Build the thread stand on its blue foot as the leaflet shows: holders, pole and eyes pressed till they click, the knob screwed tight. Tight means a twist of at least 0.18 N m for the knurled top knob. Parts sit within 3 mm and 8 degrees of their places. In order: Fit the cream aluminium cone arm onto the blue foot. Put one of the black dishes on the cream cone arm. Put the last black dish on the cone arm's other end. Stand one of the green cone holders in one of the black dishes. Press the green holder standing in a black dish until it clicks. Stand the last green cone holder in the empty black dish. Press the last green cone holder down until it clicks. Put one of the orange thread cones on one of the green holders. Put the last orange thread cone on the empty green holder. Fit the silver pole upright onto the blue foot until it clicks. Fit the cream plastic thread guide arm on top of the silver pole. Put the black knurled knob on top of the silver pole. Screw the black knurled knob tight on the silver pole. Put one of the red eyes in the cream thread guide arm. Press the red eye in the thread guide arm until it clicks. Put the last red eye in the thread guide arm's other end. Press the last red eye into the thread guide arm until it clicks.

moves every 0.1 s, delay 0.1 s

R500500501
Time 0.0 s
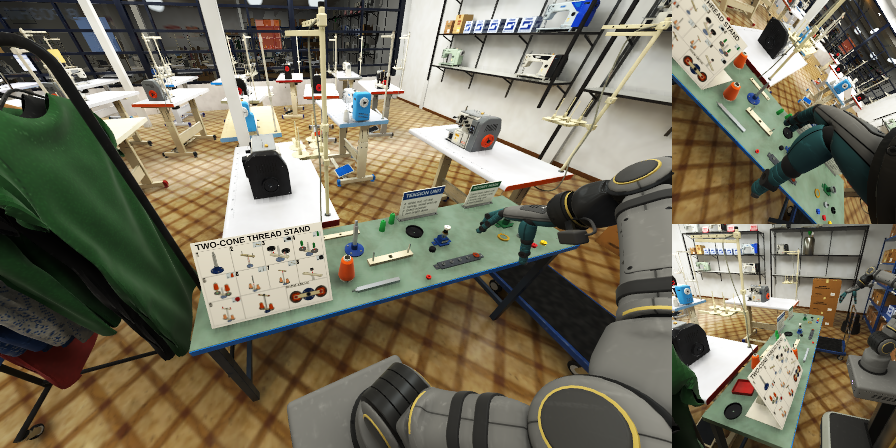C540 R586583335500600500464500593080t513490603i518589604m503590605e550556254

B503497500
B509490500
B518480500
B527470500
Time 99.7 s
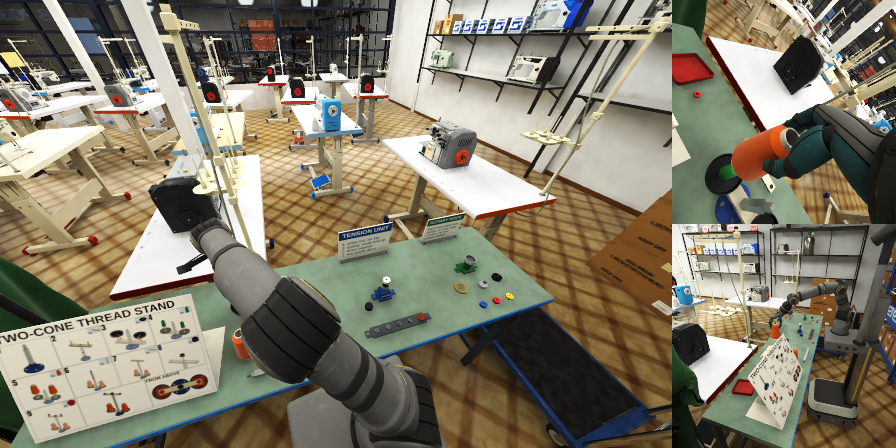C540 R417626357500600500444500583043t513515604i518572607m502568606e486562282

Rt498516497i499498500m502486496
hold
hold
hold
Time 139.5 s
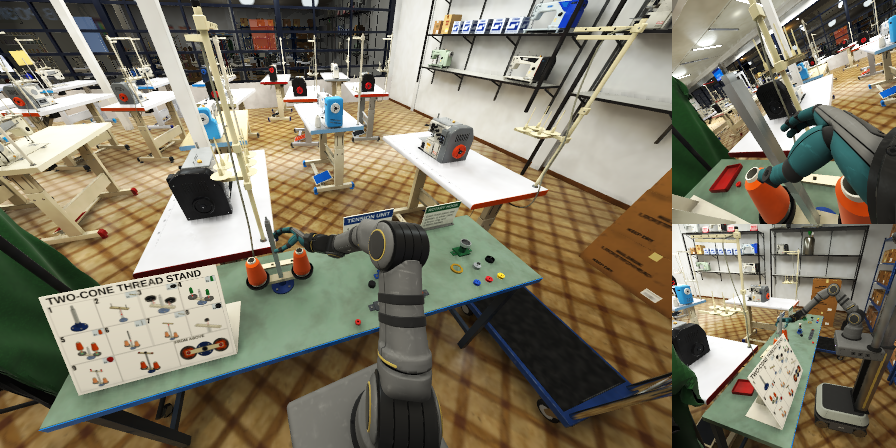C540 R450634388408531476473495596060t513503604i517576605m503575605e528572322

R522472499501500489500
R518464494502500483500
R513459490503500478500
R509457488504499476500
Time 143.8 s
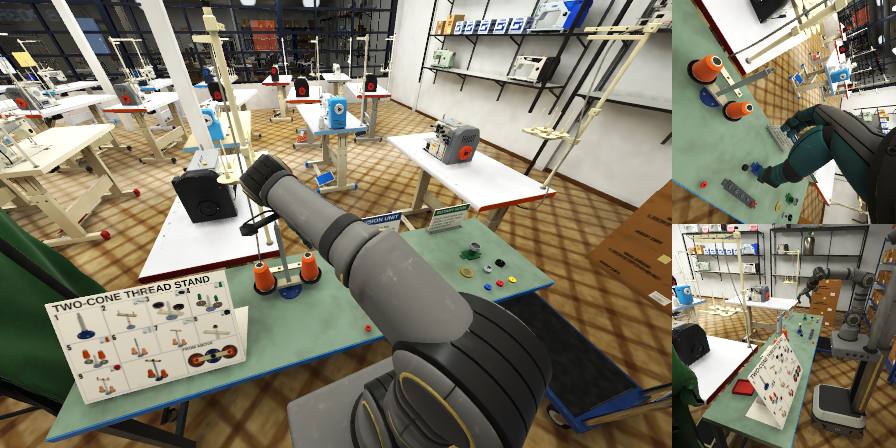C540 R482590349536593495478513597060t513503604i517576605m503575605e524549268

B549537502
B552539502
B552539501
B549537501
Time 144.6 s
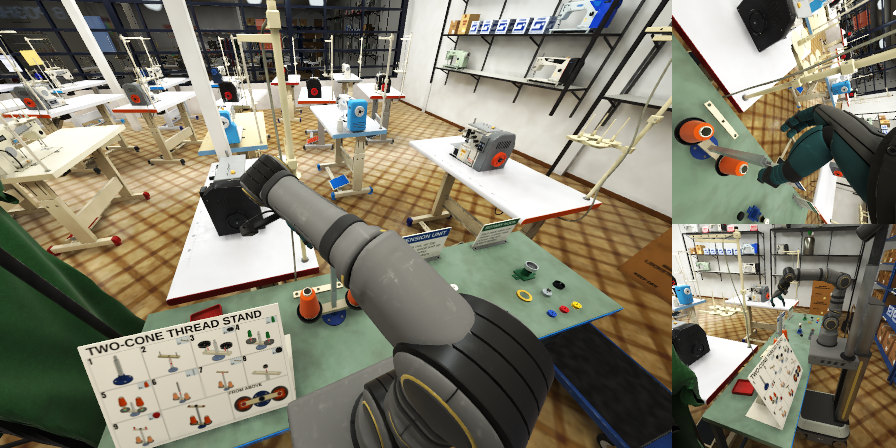C540 R483590349536593495478513597060t513503604i517576605m503575605e525549267

B509507500
hold
hold
hold
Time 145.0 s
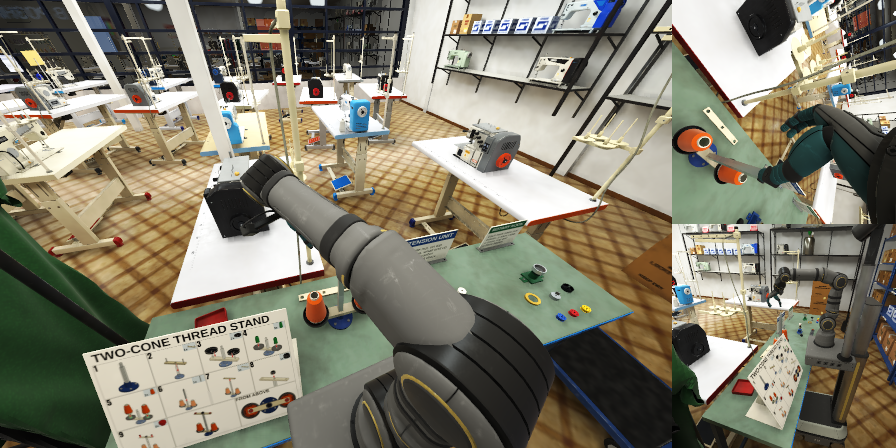C540 R482589349536593495478513597060t513503604i517576605m503575605e524549267

hold
hold
hold
R493514503
R484529504
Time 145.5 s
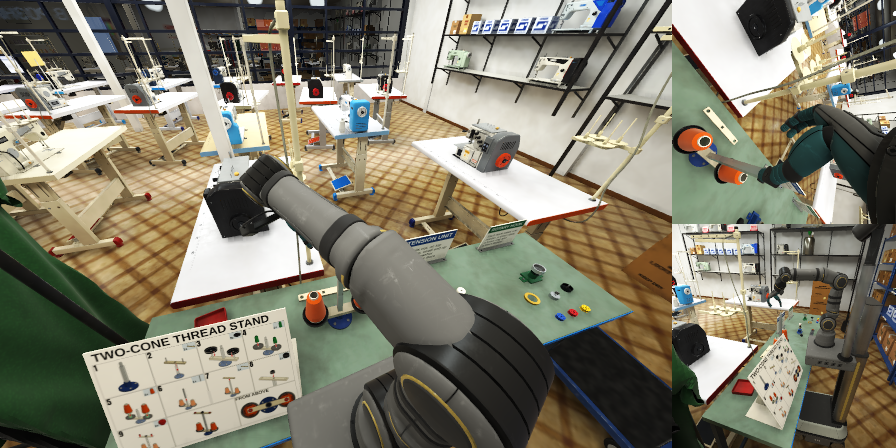C540 R482590349536593495478513597060t513503604i517576605m503575605e525549268

R475546506
R469557507500501500500
R466564508
R465568509
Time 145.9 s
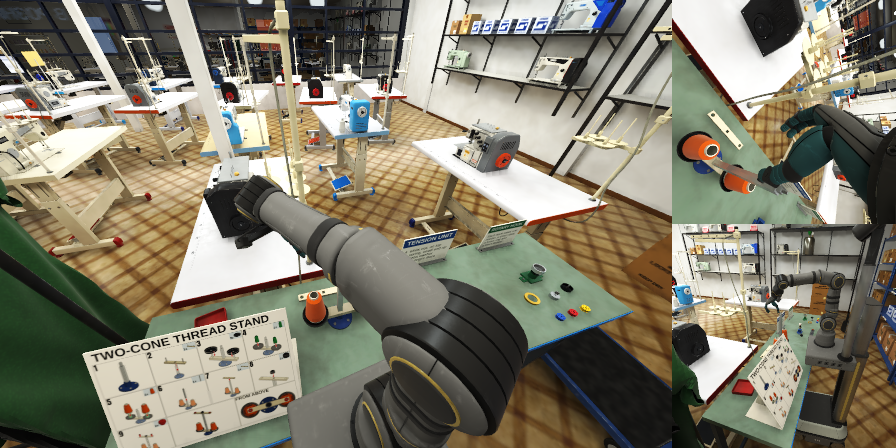C540 R475603350537593495479513597060t513503604i517576605m503575605e521549275

R468570510
R473572512
R481574515
R488575519
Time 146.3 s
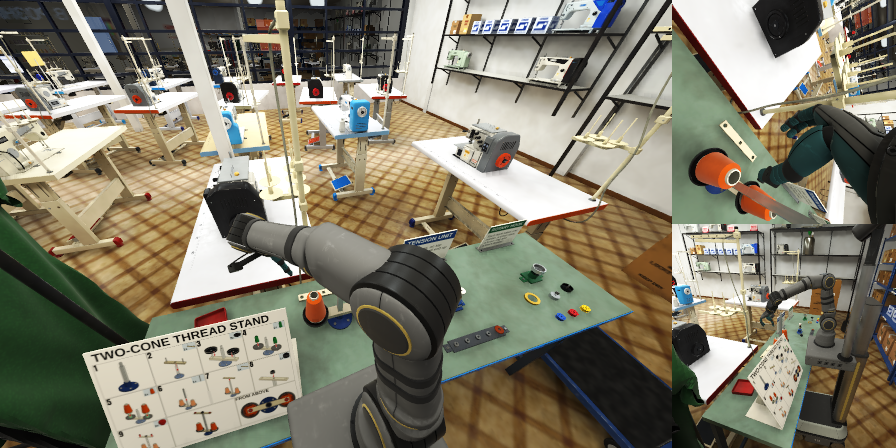C540 R465625354537593495480513597060t513503604i517576605m503575605e514552288

R498574522
R506573525
R513572527
R518570528
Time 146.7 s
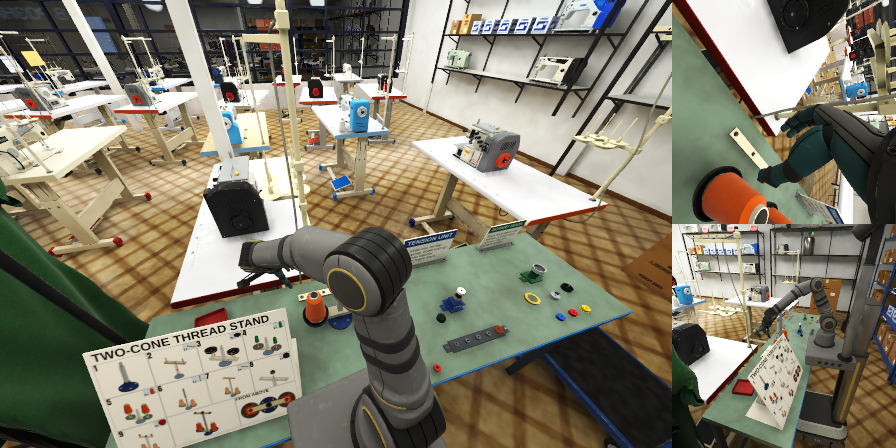C540 R464648360537593495480513597060t513503604i517576605m503575605e507558300

R520567528
R520562527
R517552523
R513540518
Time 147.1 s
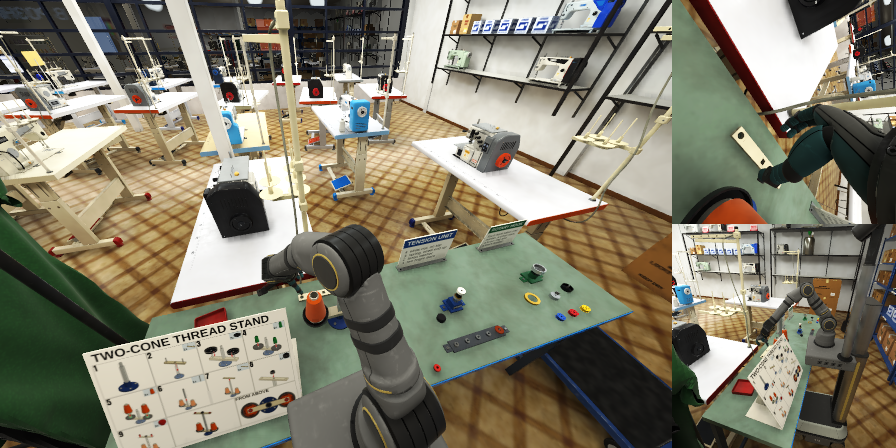C540 R469669369536593495480514597060t513503604i517576605m503575605e502566310

R508525512
R505513506
hold
hold
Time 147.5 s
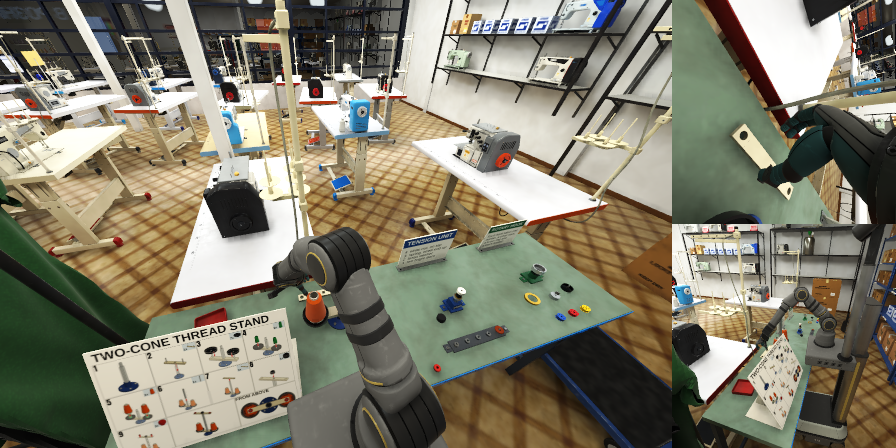C540 R472677372536593495479513597060t513503604i517576605m503575605e500570313

hold
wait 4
R504503501
R507507501
R507514500
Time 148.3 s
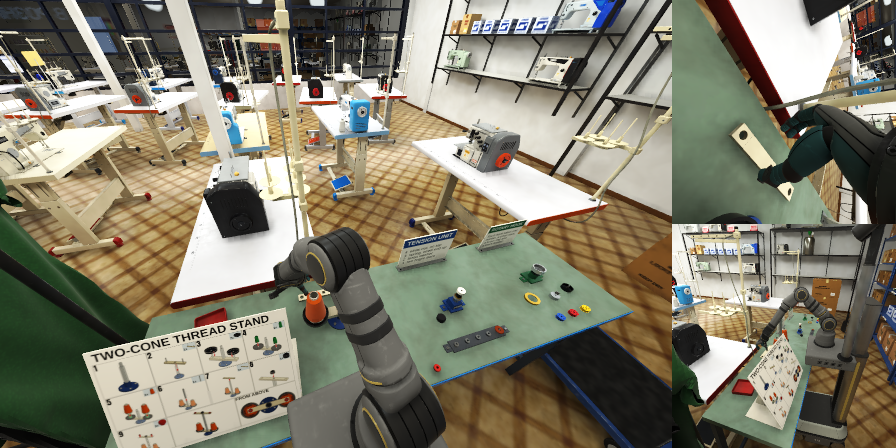C540 R473678373536593495479513597060t513503604i517576605m503575605e500570314

R505520500e496511508
R503524500e494514510
R501525501
R501522501
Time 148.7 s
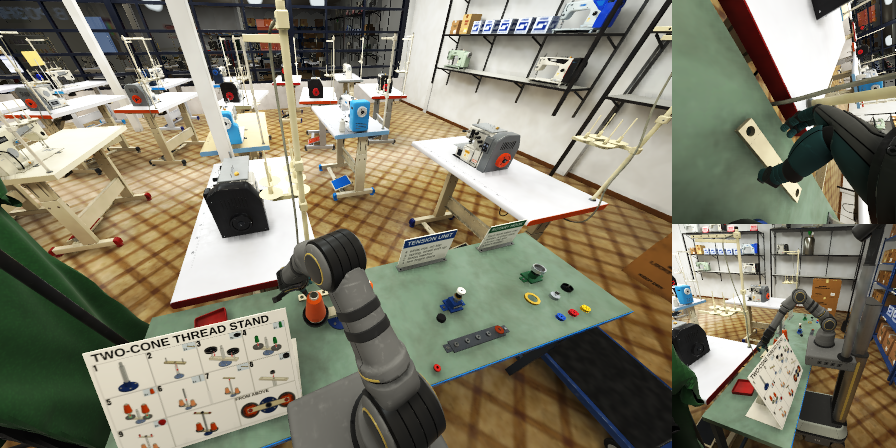C540 R474684373536593495479513597060t513503604i517576605m503575605e498574316

R500517500
R501511500
R500505500
hold
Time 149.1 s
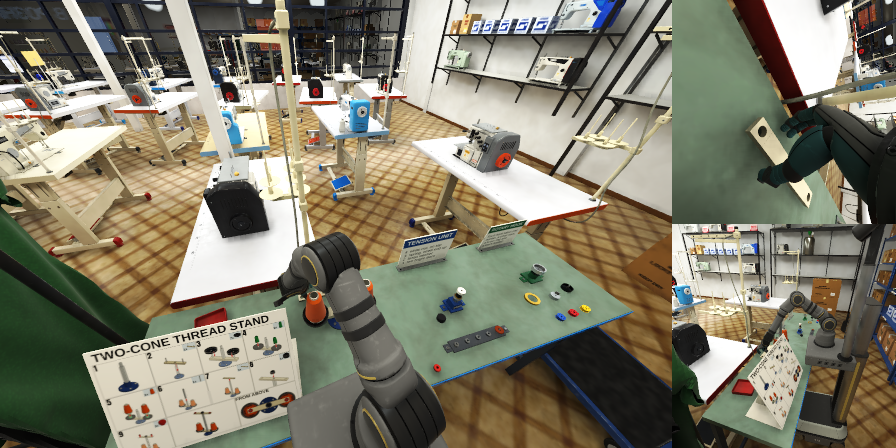C540 R474689373536593495479513597060t513503604i517575605m503575605e497577318

hold
Rt500504500i501497500m500497500
Rt500507500i501495500m500495500
Ri501494500
Rt500506500m500495500
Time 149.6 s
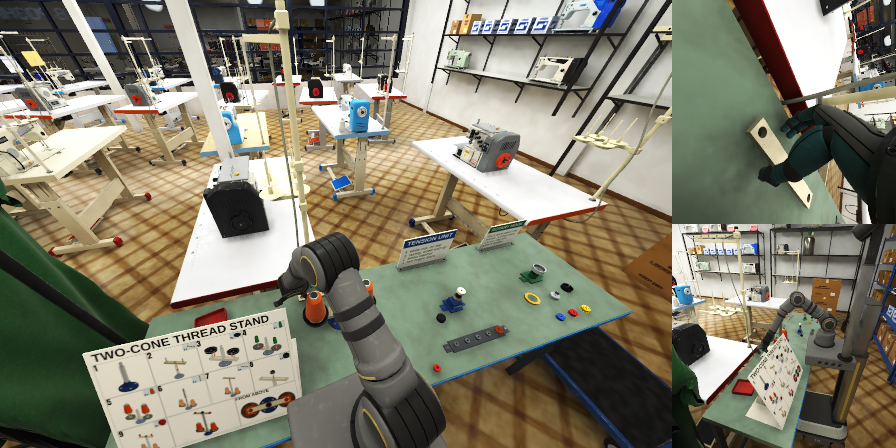C540 R474689373536593496479513597053t513507604i517574605m503572605e497577318

Rt500505500i501494500m500495500
Rt500505500i500494500m500495500
Rt500504500m500495500
Rt500504500i500495500m500495500
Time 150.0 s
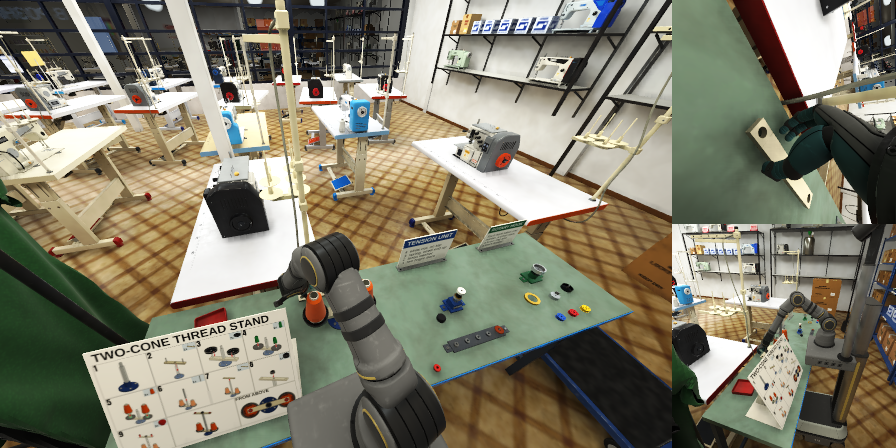C540 R474689373536593496479513597042t513513604i517568605m503567605e497577318

Rt500503500i500495500m500495500
Rt500504500m500495500
Ri501495500m500495500
Rt500504500m500495500
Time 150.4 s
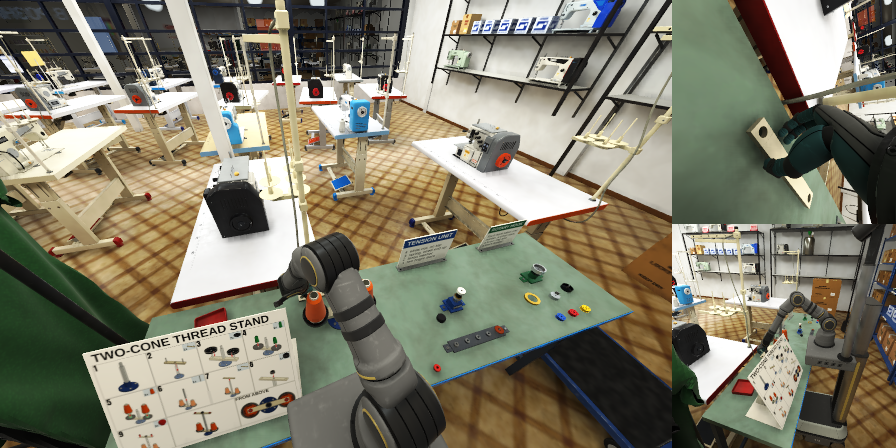C540 R474689373536593495479513597033t513517604i517564605m503560605e497577318

R501500500i500496500m500495500
Rt500504500i500496500m500495500
Ri500496500m500495500
Rt500504500i500496500m500495500
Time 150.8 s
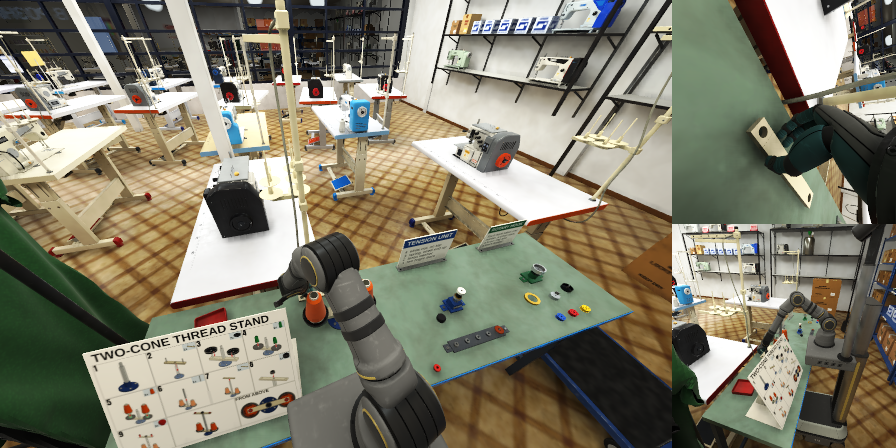C540 R474689373536593495479513597024t513520604i518559605m503555605e497577318

Rt500499500i500496500m500501500
Ri500496500
Ri500496500
Ri500496500
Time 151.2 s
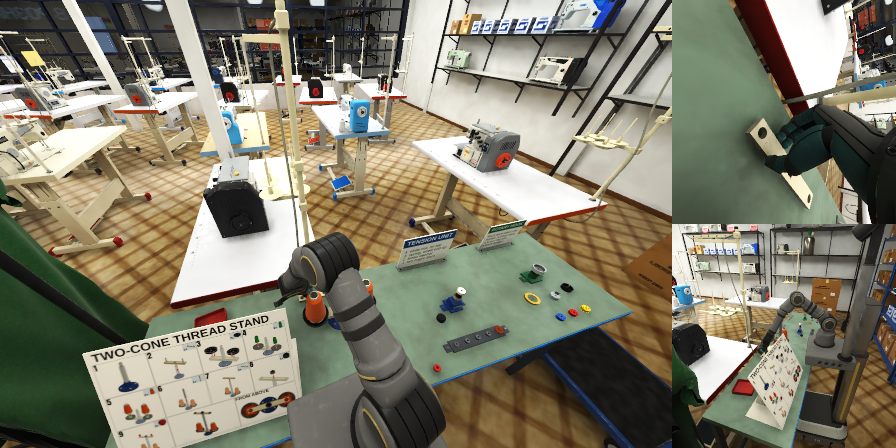C540 R474689373536593495479513597022t513520604i518555605m503555605e497577318

Rt501507499i500497499m500498499
Rt501509498m500497499
Ri500498499
Rt501507499i500496499m500498500
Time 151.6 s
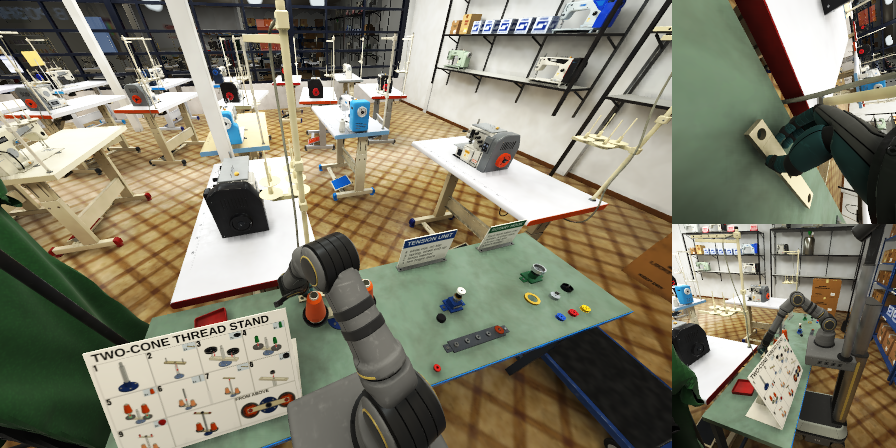C540 R474689373536593495479513597017t513524604i518553605m503553605e497577318

Rt501506499i500495499m500498500
Rt501507499i500494499
Rt501509498i499493498m500497499
Rt501511497i499492498m500496499
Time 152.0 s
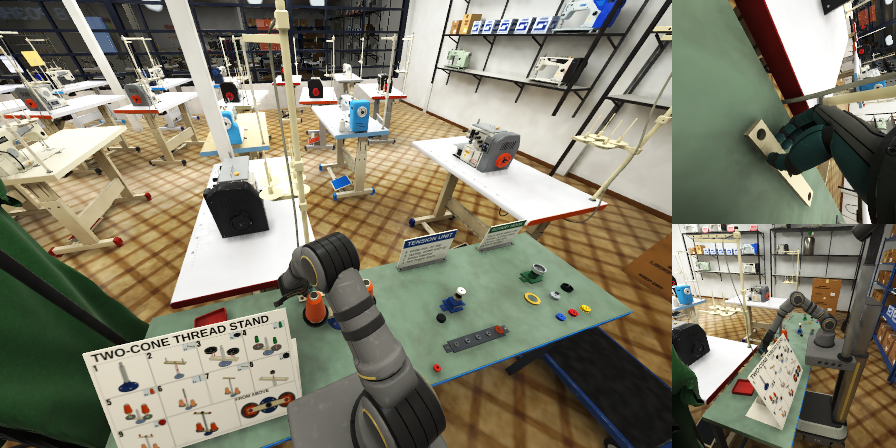C540 R474689373536593495479513597015t512524604i518552605m503552605e497577318

Rt502512497
hold
R500499501t501506498i500498499m501501500
R500498501t501494500i500509500m500511500
Rt501486500i500517500m500515500
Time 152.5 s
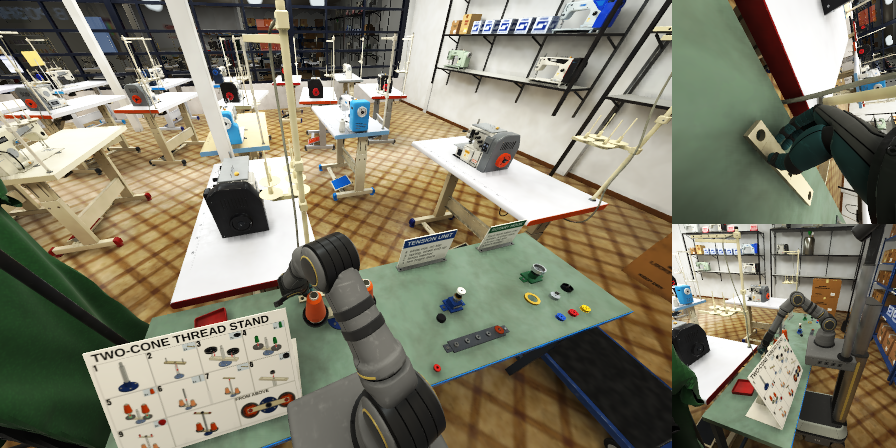C540 R474689373536593495479513597016t512525604i518554605m503554605e497577318

Rt501483501i500517500m500516501
R500499500502499501500t500488500i500511500m500510500
R499499499504499501500t500495500
R498500498505498501500i500501500
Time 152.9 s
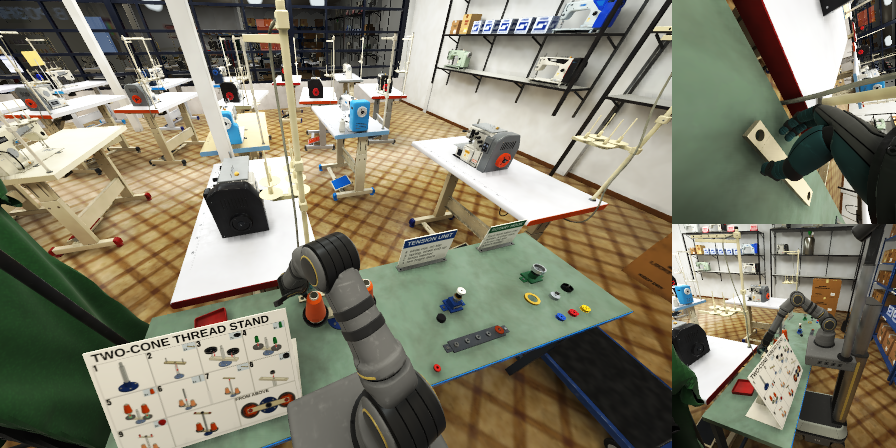C540 R474688373536593497479512597047t513509604i518570605m503569605e496576317

R498501497506498501500
R497502497507498502500
R497502497506498502500
R498502498
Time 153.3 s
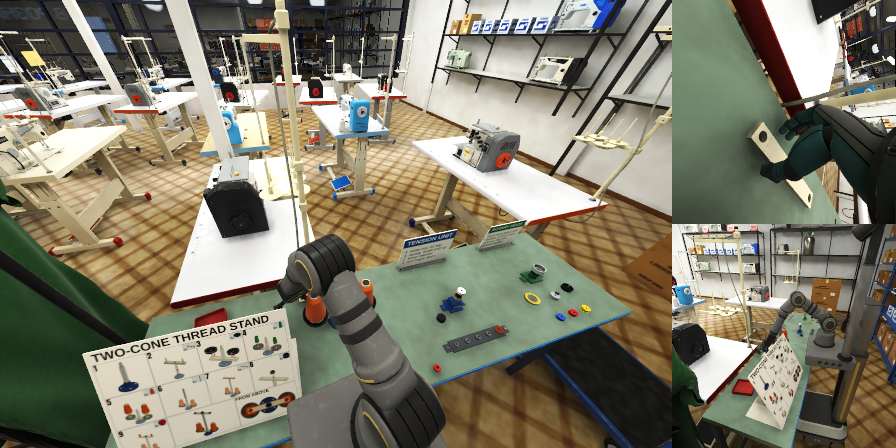C540 R473689372534594504477505597048t513509604i518570605m503570605e494576315

R500502499
R501502500501500500500
R501501500501500500500
hold
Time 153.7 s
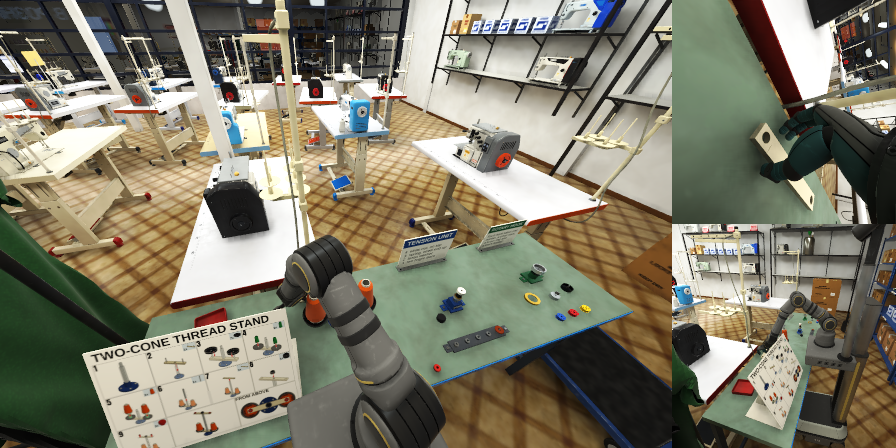C540 R472690372534594506476503597048t513509604i518570605m503570605e493576315

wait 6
R501501500
Ri501500500
hold
hold
Rt500505500i500495500m500495500
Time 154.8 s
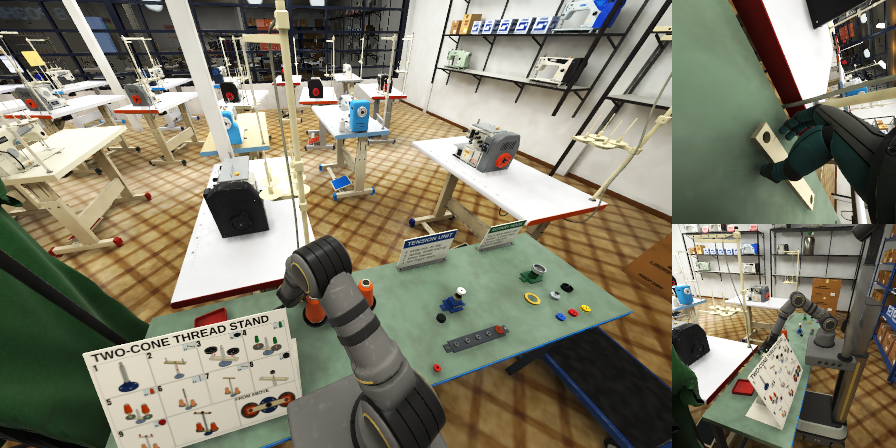C540 R473690372534594506476502597048t513509604i518570605m503570605e493576315

hold
Rt500505500
Rt500504500i500495500m500495500
Rt500504500i500495500m500495500
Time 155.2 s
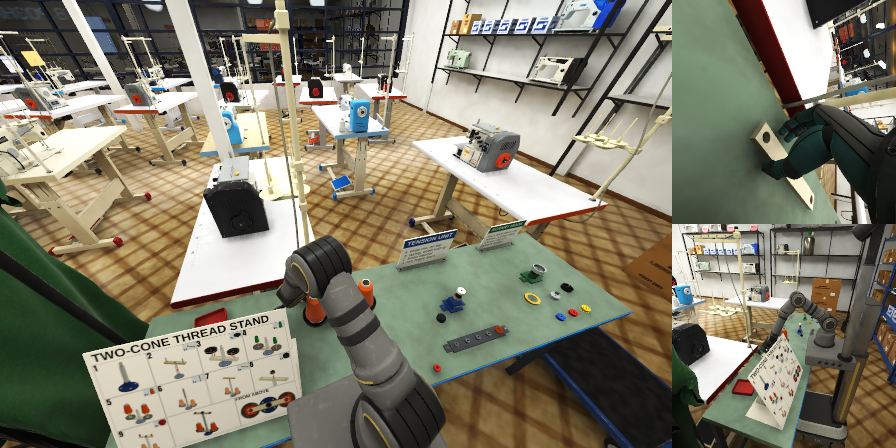C540 R472690372534594506476502597039t513514604i518567605m503564605e493576315

Rt500504500i500495500
Rt500504500i500495500m500495500
Rt500504500i500495500m500495500
Rt500504500i500495500
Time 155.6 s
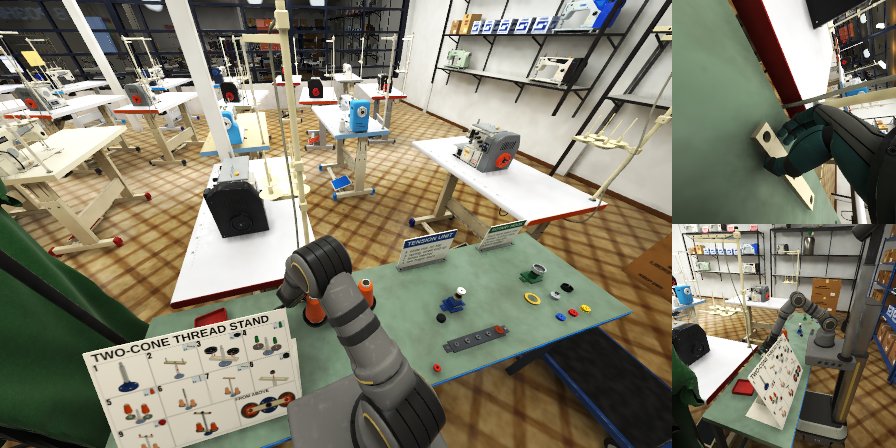C540 R472690372534594506476502597030t513518604i517563605m503558605e493576315

Rt499504500i500495500m500495500
Rt499504500i500495500m500495500
Rt500499500i500494500m500501500
Ri501494500m500501500
